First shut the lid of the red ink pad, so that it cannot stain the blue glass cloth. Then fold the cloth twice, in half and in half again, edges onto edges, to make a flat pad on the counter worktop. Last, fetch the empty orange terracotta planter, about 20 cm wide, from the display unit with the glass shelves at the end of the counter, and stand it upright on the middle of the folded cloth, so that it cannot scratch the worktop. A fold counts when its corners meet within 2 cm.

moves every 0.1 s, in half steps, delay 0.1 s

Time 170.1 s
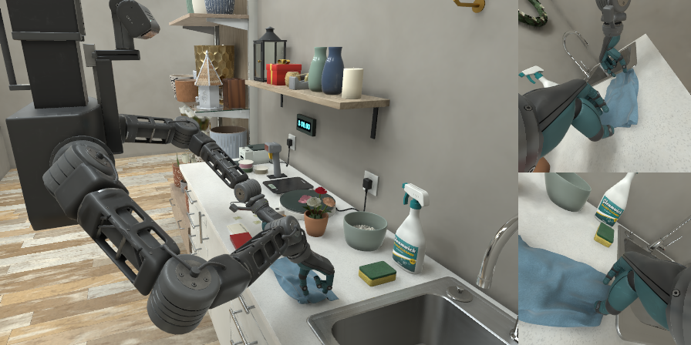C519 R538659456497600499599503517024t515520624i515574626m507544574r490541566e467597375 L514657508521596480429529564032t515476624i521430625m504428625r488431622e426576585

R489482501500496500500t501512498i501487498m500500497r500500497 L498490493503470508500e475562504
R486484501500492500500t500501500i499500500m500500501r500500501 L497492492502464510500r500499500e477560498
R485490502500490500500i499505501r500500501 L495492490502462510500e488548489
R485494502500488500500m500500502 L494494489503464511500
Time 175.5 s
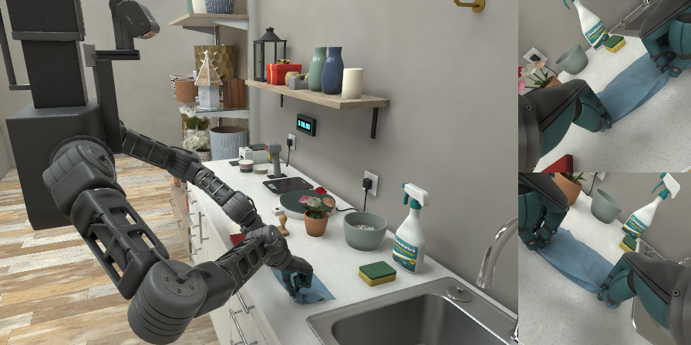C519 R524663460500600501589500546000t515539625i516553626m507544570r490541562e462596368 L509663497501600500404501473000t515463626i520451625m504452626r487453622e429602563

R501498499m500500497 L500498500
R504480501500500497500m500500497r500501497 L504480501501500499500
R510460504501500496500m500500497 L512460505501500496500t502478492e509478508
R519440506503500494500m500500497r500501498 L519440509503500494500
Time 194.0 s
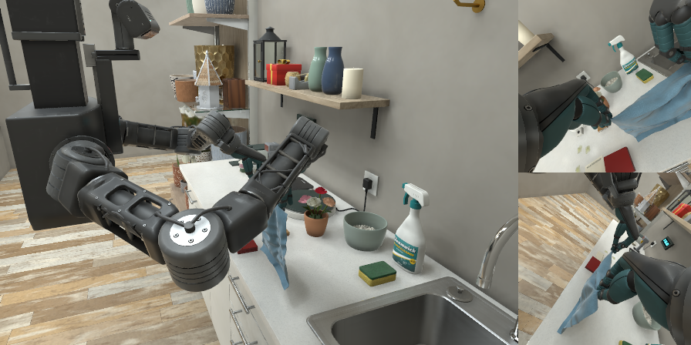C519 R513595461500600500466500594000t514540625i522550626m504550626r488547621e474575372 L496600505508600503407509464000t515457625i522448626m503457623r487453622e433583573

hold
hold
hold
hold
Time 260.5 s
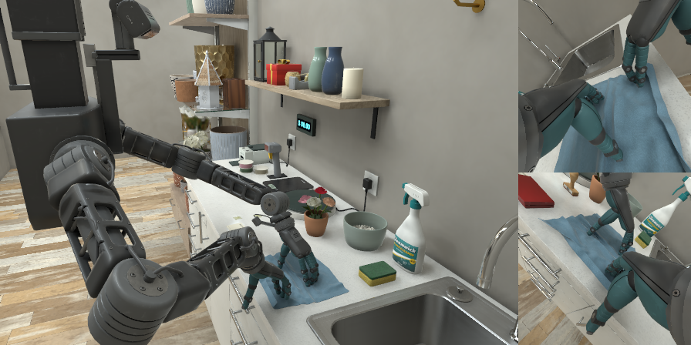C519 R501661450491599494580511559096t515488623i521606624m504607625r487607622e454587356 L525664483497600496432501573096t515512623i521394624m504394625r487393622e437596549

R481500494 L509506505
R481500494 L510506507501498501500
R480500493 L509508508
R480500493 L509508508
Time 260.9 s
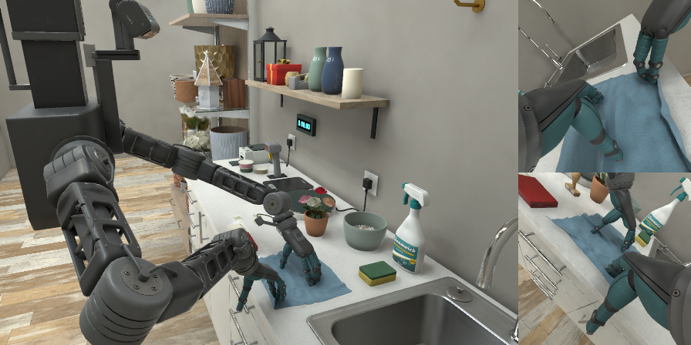C519 R498661448492600494580510559096t515488623i521606624m504607625r487607622e452586355 L527664483497600495431501573096t515512623i521394624m504392625r487393622e437596547

R483500492 L507508507m498502501
R486500495 L507506507
R490500496 Lt500498500
L502508504m499503501
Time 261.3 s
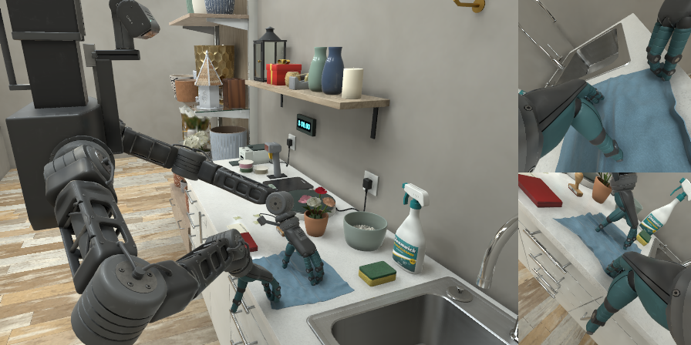C519 R494661447492600494580510559096t515488623i521606624m504607625r487607622e451584353 L529664484497600495431502573096t515513623i521394624m504392625r487393622e438595545

R497500500
Lt499498500m499503500
hold
Lt500497500
L499506504m499503501
Lt500497501m499504501
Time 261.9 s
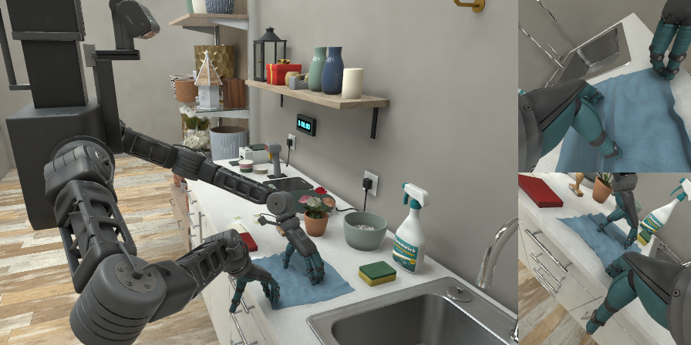C519 R494661447492600494580510559096t515488623i521606624m504607625r487607622e450583353 L529664484497600496431501572096t515509623i521394624m504393625r487393622e438595545

Lt500499500
hold
Lt500499500
hold
hold
hold
hold
Lm499504502
hold
hold
hold
Lm500504501
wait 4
Lm499504500
hold
hold
Lm500503501
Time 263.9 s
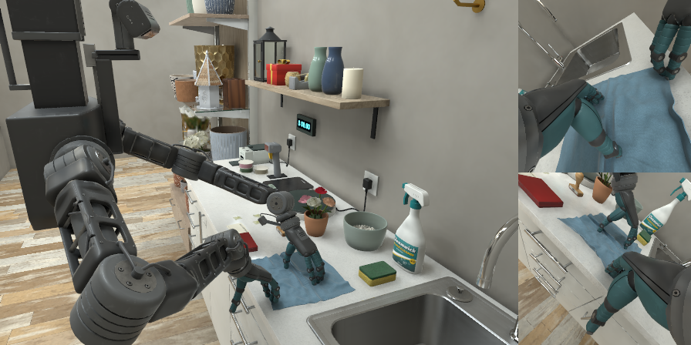C519 R494661447492600494580510559096t515488623i521606624m504607625r487607622e450583353 L529664484497600495431502572096t516508623i521394624m504394625r487393622e438595545

hold
hold
hold
hold
hold
Lm500502501
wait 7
R500502500
R500506500
R501510501
R501508501
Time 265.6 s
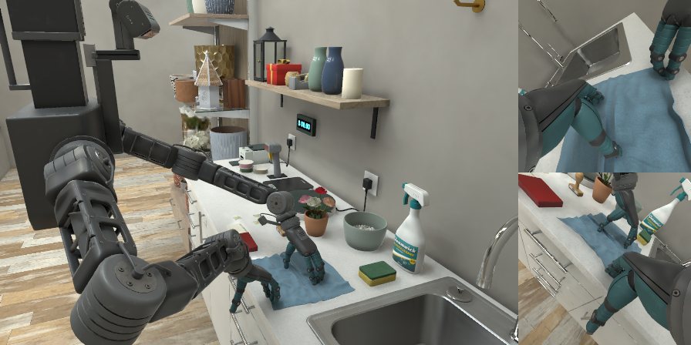C519 R494662447492600494580510559096t515488623i521606624m504607625r487607622e451584353 L529664484498600495431502572096t516508623i521394624m504394625r487393622e438595545

R500506500
Lm499501500
hold
hold
hold
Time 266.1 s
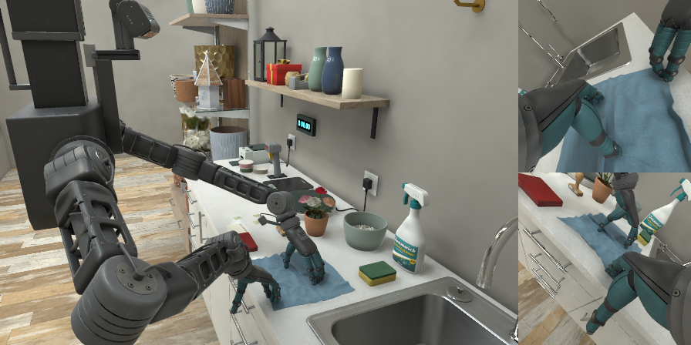C519 R494662447493600495580509559096t515488623i521606624m504606625r487607622e451584353 L529664484497600496431501572096t516508623i521394624m504394625r487393622e438595545

hold
Lm500501501
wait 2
R497486497499500504500
R497468503m499501501
R506462532497498503500
R515470564m500499500
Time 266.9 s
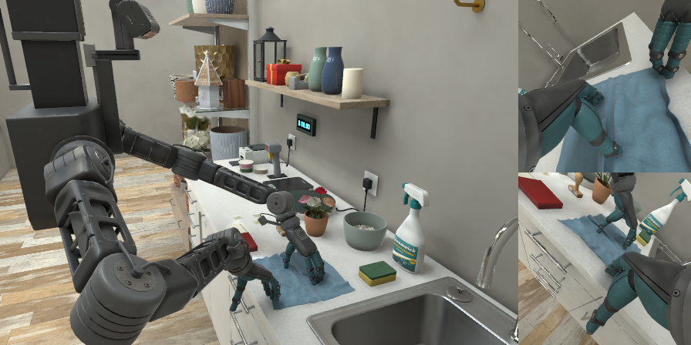C519 R494659447491599494580510559096t515488623i521606624m504607625r487607622e451583353 L529664484498600495431502572096t516508623i521394624m504394625r487393622e438595545

R519484587
R517500588
R512524562 Lm499501501
R504540528m500501500
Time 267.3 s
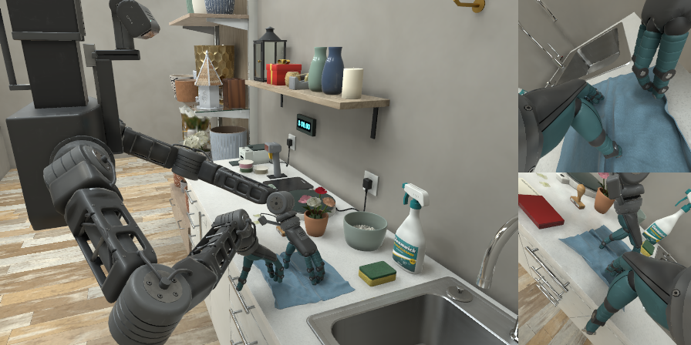C519 R498656463490599493580512559096t515488623i521606624m504606625r487607622e458596364 L529664484498600496431502572096t516508623i521394624m504394625r487393622e438595545

R496536504
R489520498
R484506494
R477502490
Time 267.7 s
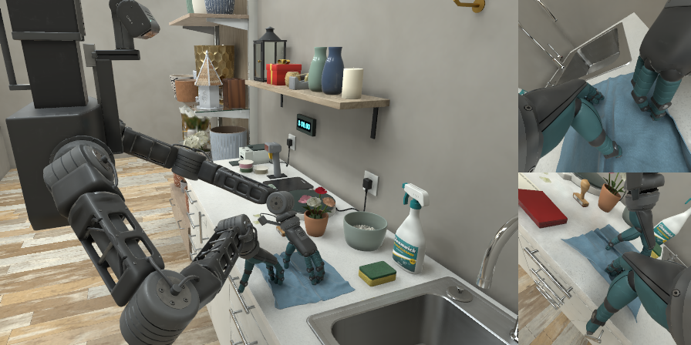C519 R497662467490599493580512559096t515488623i521606624m504607625r487607622e459601368 L529664484498600495431502572096t515508623i521394624m504394626r487393622e438595545

R473502489m500499500
R474502490
R475502488
R474502490m500498500
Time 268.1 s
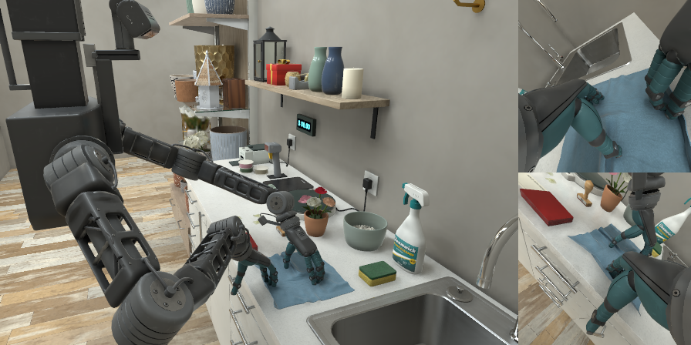C519 R493662465491599493580511559096t515488623i521606624m504608625r487607622e457599365 L529664484498600495431502572096t516508623i521394624m504394626r487393622e438595545

Lm499501500
Rm501497501
R499500499
Rm501497501
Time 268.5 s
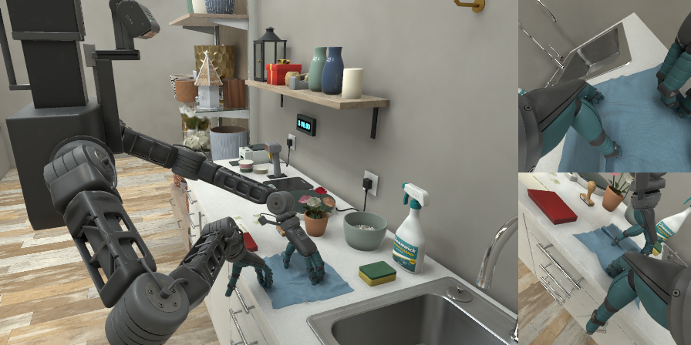C519 R490662464491599493580511559096t516488623i521606624m504608625r487607622e456599364 L529664484498600495431502572096t516508623i521394624m504394625r487393622e438595545

hold
Rm500497500
hold
R499506499
R500508500
R497510500m499499501 Lm500501501
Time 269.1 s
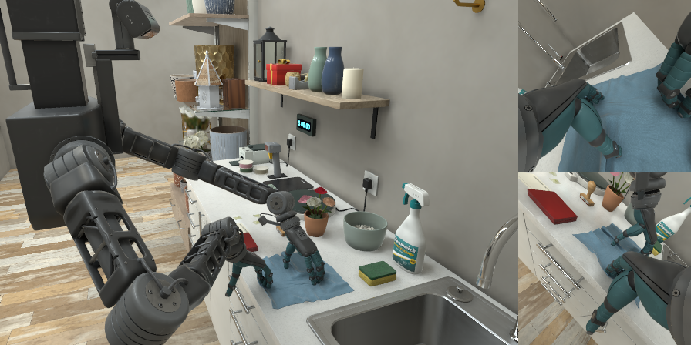C519 R490662464491599493580511559096t516488623i521606624m505605625r487607622e455599363 L529664484497600496431501572096t516508623i521394624m504394625r487393622e438595545

R496508499m499500501
Rm499501501
hold
Rm500501501
Rm500502501
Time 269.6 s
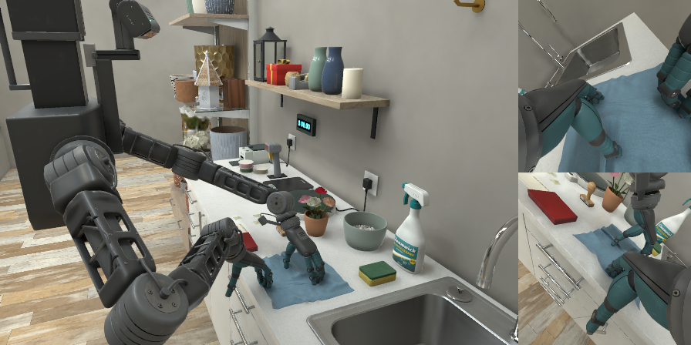C519 R489662464492600494580510560096t515488623i521606624m504605625r487607622e455599363 L529664484498600495431502572096t516508623i521394624m504394625r487393622e438595545

hold
hold
R499508499
Rm500502500
hold
Lm499500500
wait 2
R496488499499502504500
R497472503
R507464528
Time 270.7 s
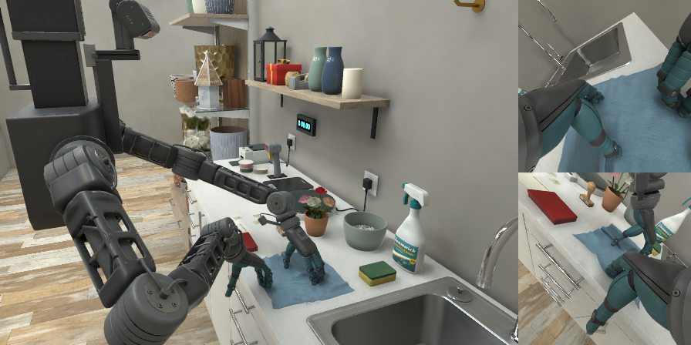C519 R489662464491599494580511559096t515488623i521606624m504607625r487607622e455598363 L529664484497600496431501572096t516508623i521394624m504393625r487393622e438595545

R514468556m500499500 Lm500501501
R517482577 Lm500500501
R518500578
R511524553500502500500
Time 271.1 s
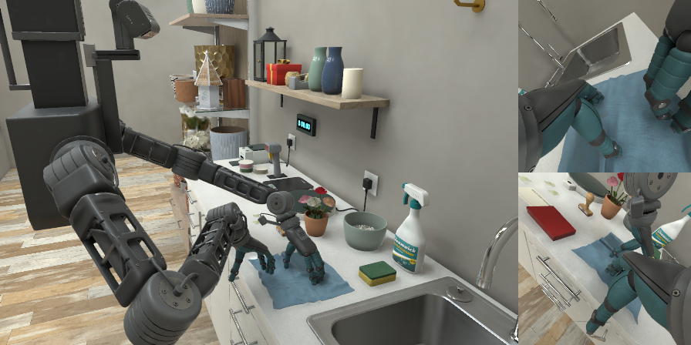C519 R492656474490599494580512559096t516488623i521606624m504607625r487607622e460604372 L529664484497600496431501572096t516508623i521394624m504393625r487393622e438595545

R504540522
R496534502
R491518498 Lm500501500
R484508494
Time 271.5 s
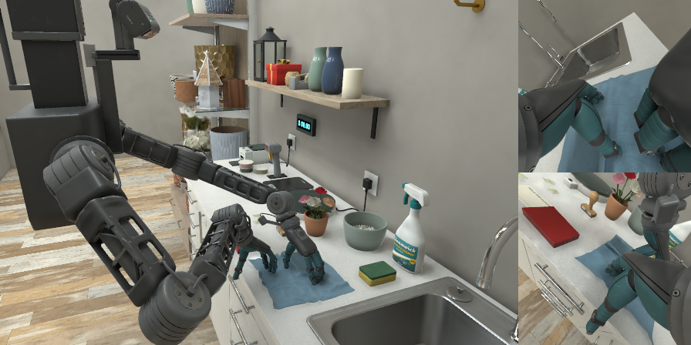C519 R493662481490599493580512558096t516488623i521606624m504607625r487607622e462609379 L529664484498600495431502572096t515508623i521394624m504393625r487393622e438595545

R478504491 Lm500502500
R473502489
R473502489m500498500e496492486 Lm500502501
R474502490m500497500
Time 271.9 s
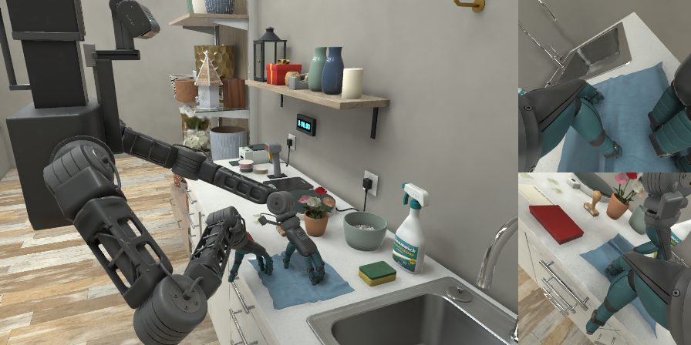C519 R489662479491599494580511558096t516488623i521606624m504609625r487607622e460609377 L529664484497600496431501572096t516508623i521394624m504393625r487393622e438595545

R477502490m500496501
R484502494
hold
hold
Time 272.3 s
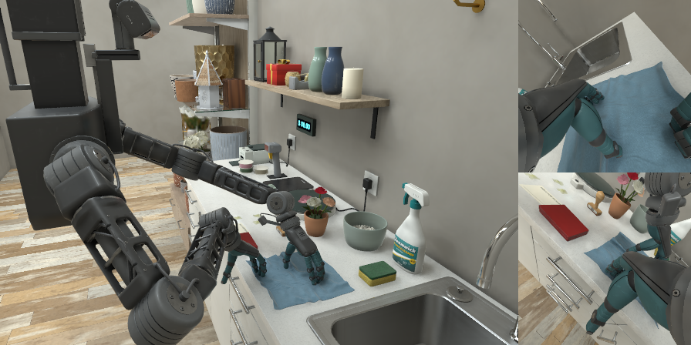C519 R485662477491599494581511558096t516488623i521606624m504608625r487607622e459608375 L529664484497600496431501572096t516508623i521394624m504393625r487393622e438595545

Rm501496501
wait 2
R497504500m500495501 Lt498499500
R497506500 Lm499502501
R497508500
R496506499
hold
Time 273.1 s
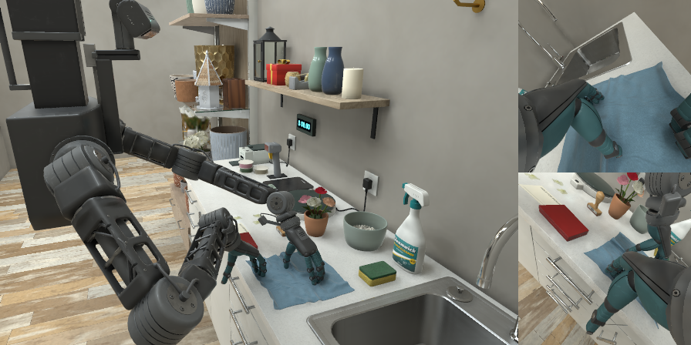C519 R485662478491599494581511558096t516488623i521606624m504607625r487607622e459608375 L529664484497600496431501572096t516508623i521394624m504394625r487393622e438595545

hold
hold
hold
hold
Rm501495501
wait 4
Lt500500501
Lm500502501
hold
L496508502
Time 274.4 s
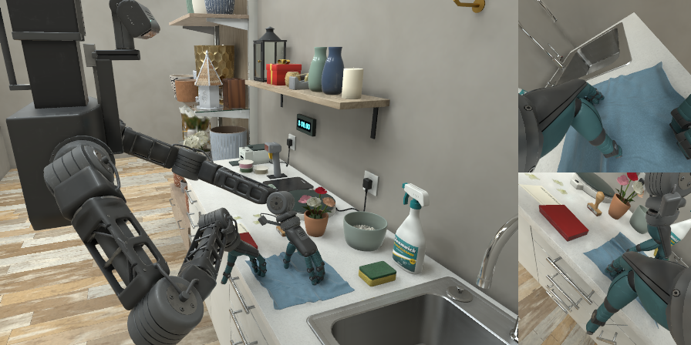C519 R485662478491599494581510558096t515488623i521606624m504606625r487607622e459608375 L529664484498600495431502572096t515508623i521394624m504394625r487393622e438595545

Rm500496501 Lm500501500
hold
Rm500497501
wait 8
Rm501497502
hold
R497490497
R497470494499498504500 Lm500501501
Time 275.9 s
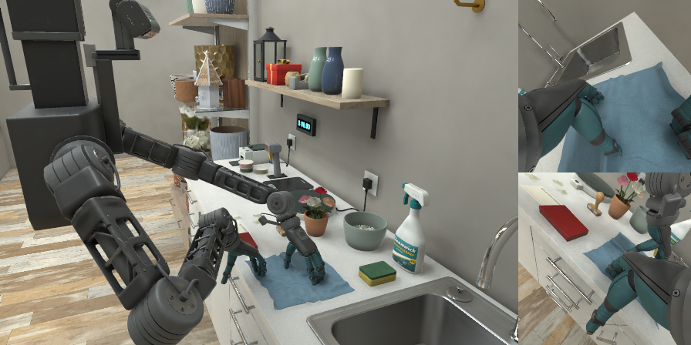C519 R485662478491599494581510558096t515488623i521606624m504606626r487607622e459608375 L529664484497600496431501572096t516508624i521394624m504394625r487393622e438595545

R513462474m500500499
R534468442503502503500m499502498
R547484416503504503500m499503498 Lt500500499
R549494407504504504500
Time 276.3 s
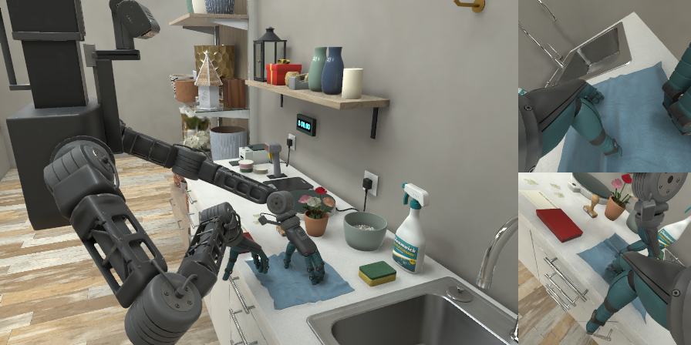C519 R488656472490599495580512558096t516488623i521606624m505604626r487607622e459602369 L529664484497600496431501572096t515508624i521394624m504393625r487393622e438595545

R551500408504504504500m500501500
R551504408504506504500 Lt501500500
R539518430503504503500
R521538459501502501500
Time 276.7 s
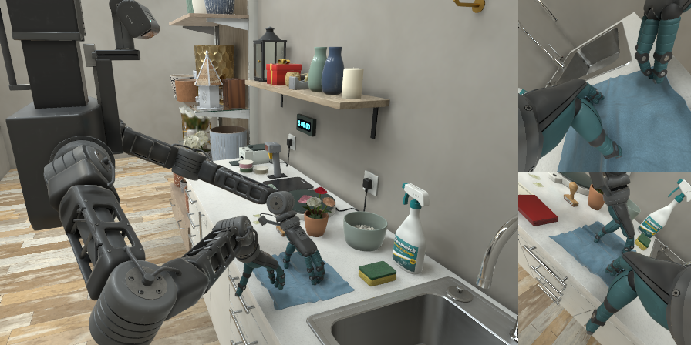C519 R499655452487599498582512556096t515488623i521606624m504606625r487607622e453587355 L529664484498600495431502572096t515508623i521394624m504393625r487393622e438595545

R503540484
R494526492
R488510495
R483504492500500500500
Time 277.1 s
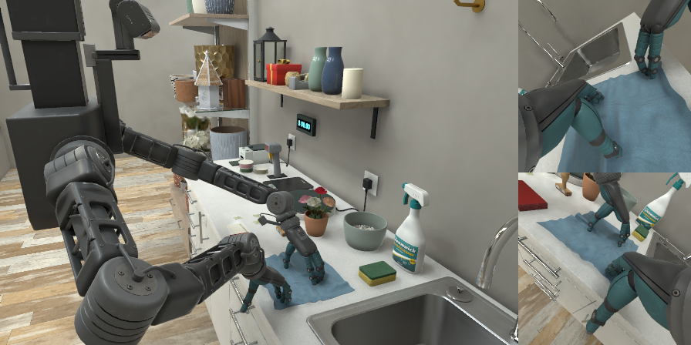C519 R501662446486599499583512555096t516488623i521606624m504607625r487607622e451585353 L529664484498600495431502572096t516508623i521394624m504393625r487393622e438595545

R480504493 Lm499502500
R480504493 Lt500499500
R480504493
R478504491m500497501
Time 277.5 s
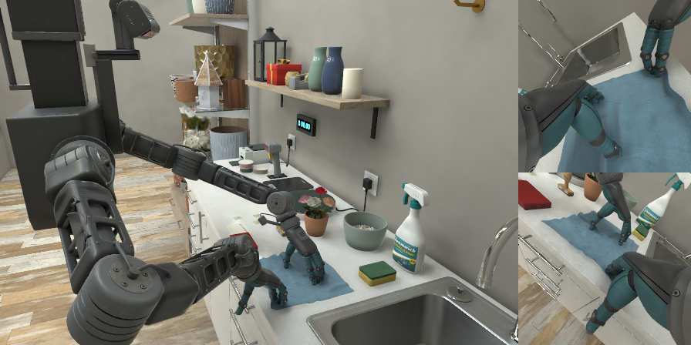C519 R498662445487599500583511555096t516488623i521606624m504608625r487607622e449583352 L529664484498600496431502572096t516509623i521394624m504393625r487393622e438595545

R483502495
Rm500495501 Lt499499500
Lm500502501
Rm500494501
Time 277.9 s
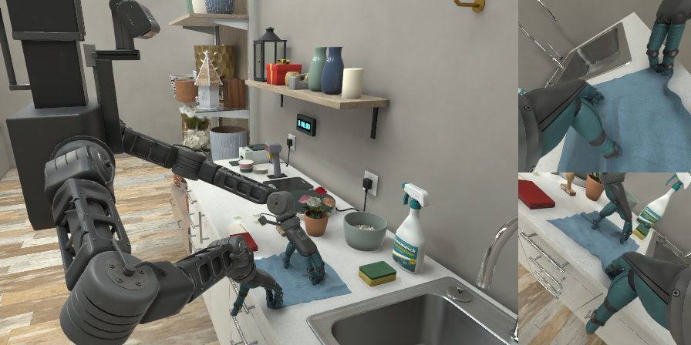C519 R495662444487599500583511555096t516488623i521606624m504609625r487607622e449581351 L529664484497600496431501572096t516508623i521394624m504393625r487393622e438595545

hold
Rm500494502
hold
R496504499
R494506497m500494501 Lm499502501
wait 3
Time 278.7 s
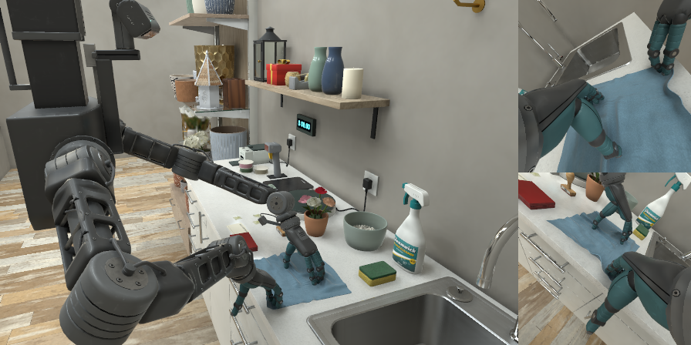C519 R495662444488599500583510555096t515488623i521606624m504607625r487607622e448581351 L529664484498600495431502572096t515508623i521394624m504394625r487393622e438595545

hold
Rm499494501 Lt500500501
Lm500502501
R496504499 Lt501500500
hold
Rm500494501
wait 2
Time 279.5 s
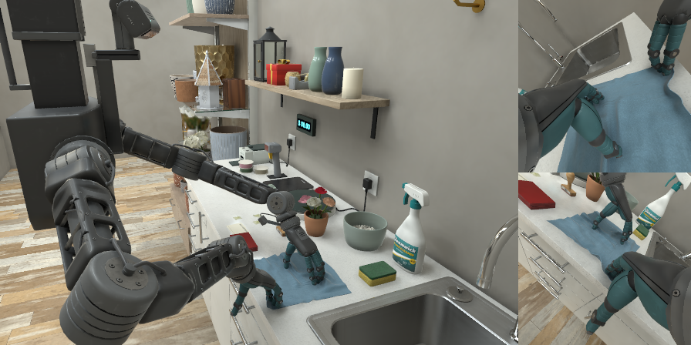C519 R495662444487599500583511555096t515488623i521606624m504606625r487607622e448581351 L529664484498600495431502572096t516508623i521394624m504394625r487393622e438595545

hold
hold
Lm499502501
hold
hold
hold
hold
Rm501494501 Lt499500500m499501500
hold
hold
hold
Lm499501501
hold
Rm500495501
hold
hold
Rm499495501
hold
hold
Lt500499500
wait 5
R498488496500502503500 Lt501500500
R501470493m500496501 Lm500501500
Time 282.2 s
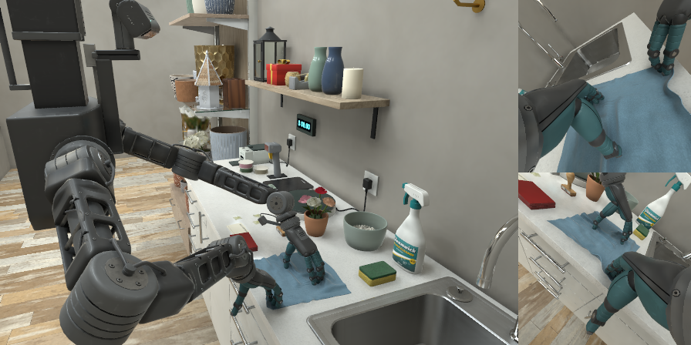C519 R495662444487599500583511555096t515488623i521606624m504606625r487607622e448581351 L529664484498600495431502572096t515508623i521394624m504394625r487393622e438595545

R510454482m500501500
R517450475m500504499
R516458474
R512470481
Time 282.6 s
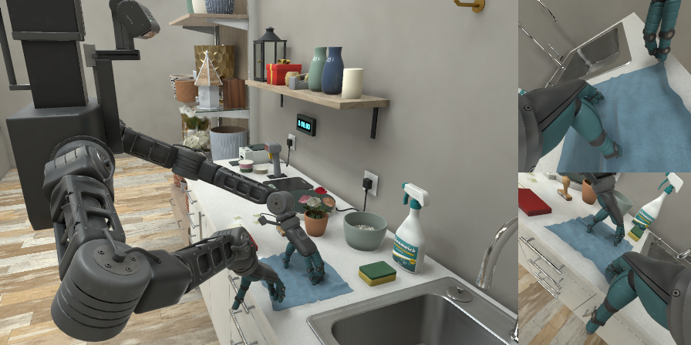C519 R497654440486599500583511555096t515488623i521606624m504604626r487607622e447574348 L529664484497600496431502572096t516508623i521394624m504393625r487393622e438595545

R505486491
R503496497
R500500500
Lm500502501
